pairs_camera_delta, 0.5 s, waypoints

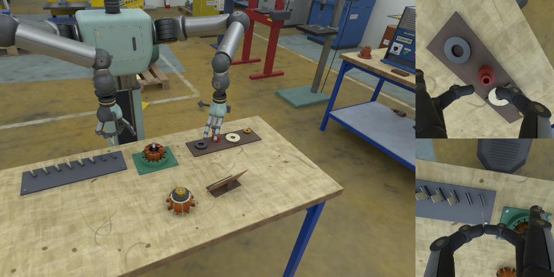R -383 -8 1109, -6 83 56, 78 -31 54, 0, tips 0 -10 128, 23 86 142, 0 5 130, -23 80 144. L 43 -43 1274, -5 82 57, 33 -52 79, 34, tips 0 27 129, 23 -103 129, 0 -25 131, -23 -103 129. Base. Camera 771, 5 -82 -57

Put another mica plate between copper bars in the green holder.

R: position x=+139 y=-9 z=+34 rotation rx=-1.7 ry=+24.3 rz=+17.3 thumb thumb_x=+0 thumb_y=+2 thumb_z=-2 index index_x=+0 index_y=+3 index_z=-2 middle middle_x=+0 middle_y=-5 middle_z=-3 ring ring_x=+0 ring_y=-3 ring_z=+1 | L: position x=+2 y=+1 z=+1 rotation rx=+0.0 ry=+0.0 rz=+0.1 grip=-1 thumb thumb_x=+0 thumb_y=+0 thumb_z=-1 index index_x=+0 index_y=+0 index_z=+0 middle middle_x=+0 middle_y=+0 middle_z=+0 ring ring_x=+0 ring_y=+0 ring_z=+0 | base forward=+0 left=+0 turn_left=+0.0
